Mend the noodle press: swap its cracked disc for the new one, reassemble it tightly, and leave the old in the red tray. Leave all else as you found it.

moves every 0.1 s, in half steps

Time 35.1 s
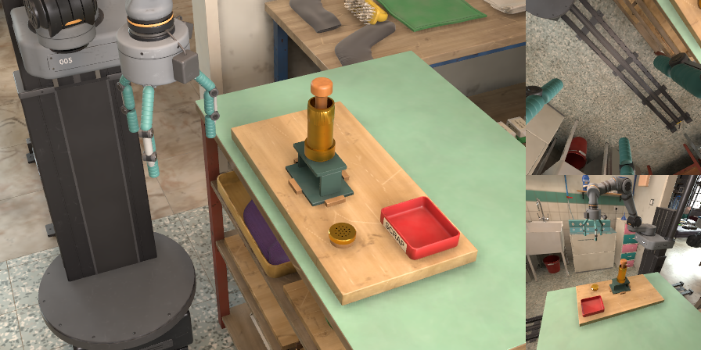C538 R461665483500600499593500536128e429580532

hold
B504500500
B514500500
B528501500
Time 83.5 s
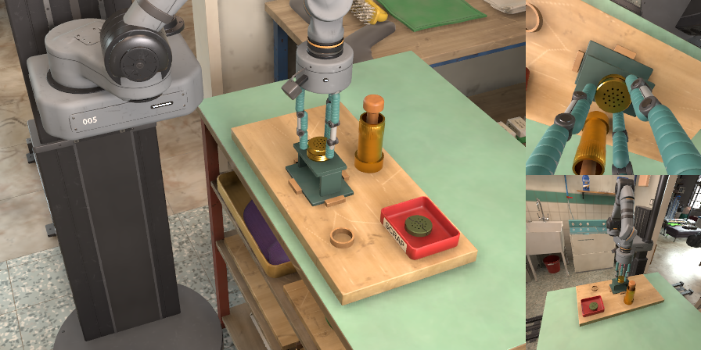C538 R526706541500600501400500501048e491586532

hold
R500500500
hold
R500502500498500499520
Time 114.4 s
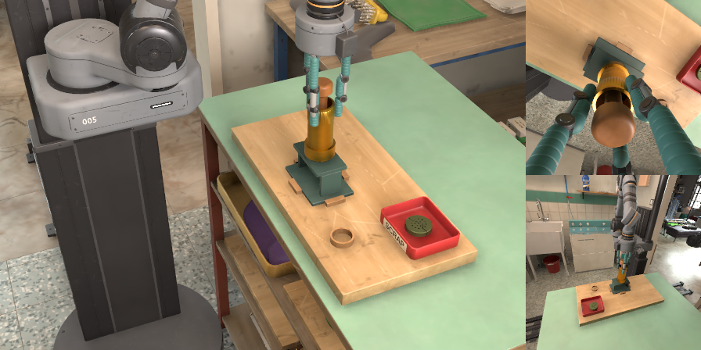C538 R526687541500600500600500501048e481576534

R500500500500556500500
R500500500500548500500
R500500500500542500500
R500500500500536500500
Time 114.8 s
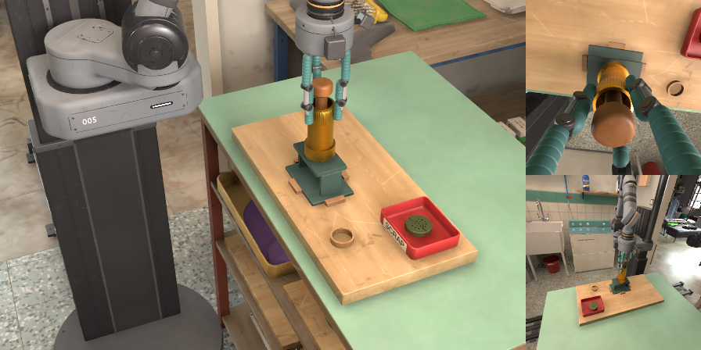C538 R526687541500600500595500468048e481575534

R500500500500534500500
R500500500500534500500
R500500500500530500500
R500500500500492500500
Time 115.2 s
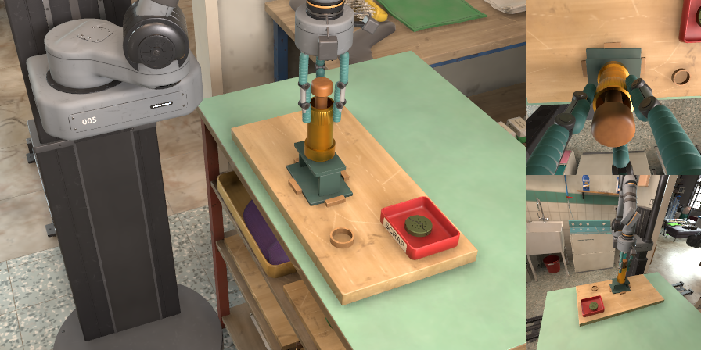C538 R526687541500600500588500453048e481575535

hold
hold
hold
hold
R500500500500496500520
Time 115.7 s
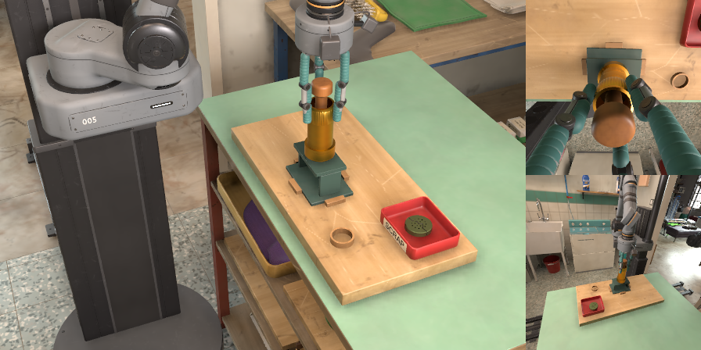C538 R526687541500600500591500458048e481575535

hold
R500500500500498500500
hold
hold
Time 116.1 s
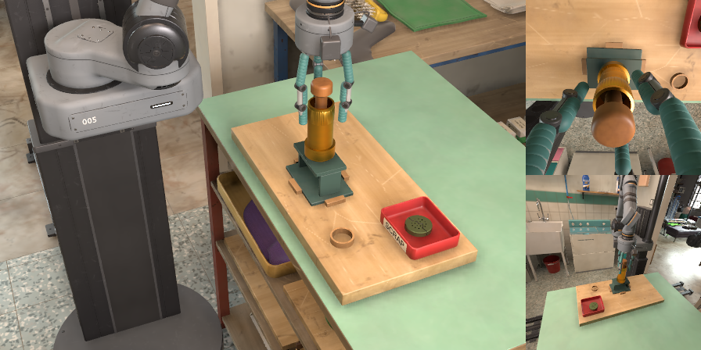C538 R526687541500600500591500459068e481575535

hold
R500492500
R500470500
R500444500
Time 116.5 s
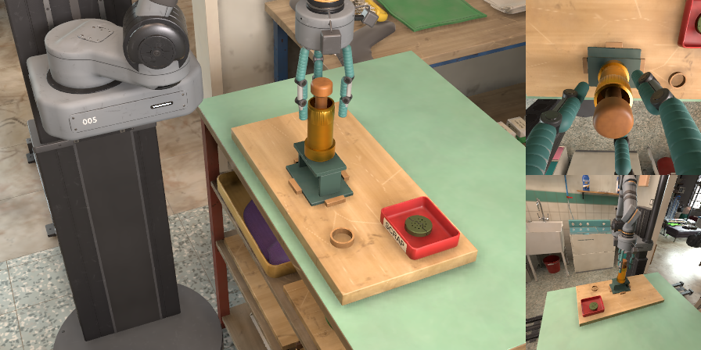C538 R526683541500600500591500459068e479575534

R500420500
R502404501
R502398501
R500408500
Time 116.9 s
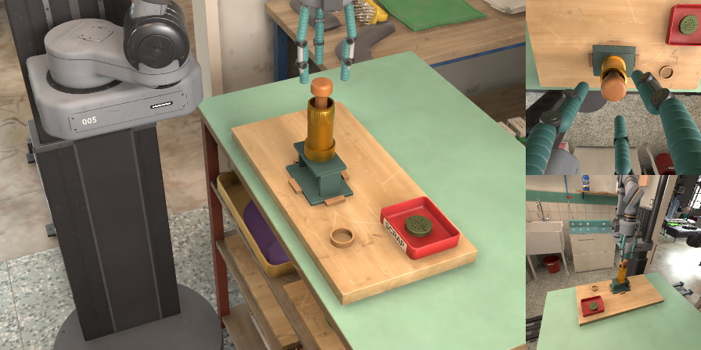C538 R526663541501600500591499459068e470572533

R500428500
R500454500
R502478501
hold
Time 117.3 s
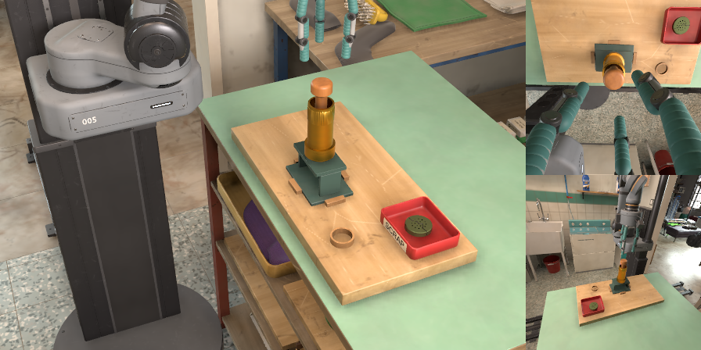C538 R526654541500600500591500459068e468571533

hold
hold
hold
hold
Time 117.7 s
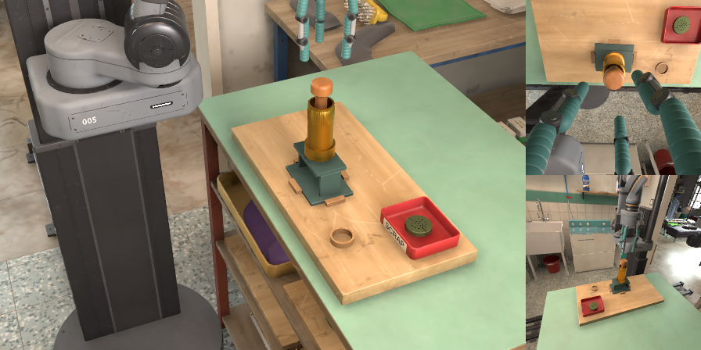C538 R526654541500600500591500459068e468571533

hold
hold
hold
hold
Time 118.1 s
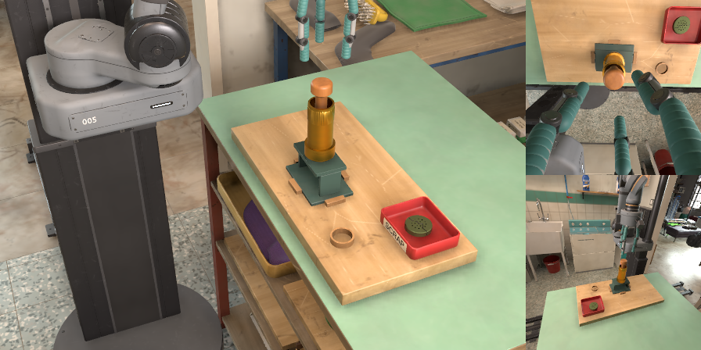C538 R526654541500600500591500459068e468571533

done
